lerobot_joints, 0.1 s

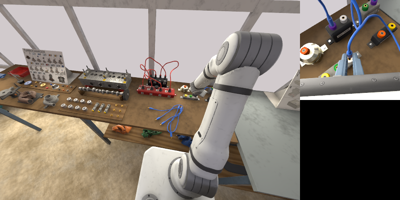R joints 5 28 122 -110 20 133, 622 -122 85, 55 -36 -75, -55 -84 1, 11. Torso joints 495. Base. Head 10 50. Camera 0 163 672, 63 11 -77, 17 -98 0
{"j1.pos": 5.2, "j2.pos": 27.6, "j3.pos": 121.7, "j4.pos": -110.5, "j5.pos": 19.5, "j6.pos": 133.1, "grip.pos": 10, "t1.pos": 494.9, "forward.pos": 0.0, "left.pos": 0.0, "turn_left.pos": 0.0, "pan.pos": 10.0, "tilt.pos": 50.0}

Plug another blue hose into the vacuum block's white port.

{"j1.pos": 5.1, "j2.pos": 28.5, "j3.pos": 121.0, "j4.pos": -111.8, "j5.pos": 19.9, "j6.pos": 134.3, "grip.pos": 0, "t1.pos": 495.0, "forward.pos": 0.1, "left.pos": 0.0, "turn_left.pos": 0.0, "pan.pos": 9.9, "tilt.pos": 50.0}
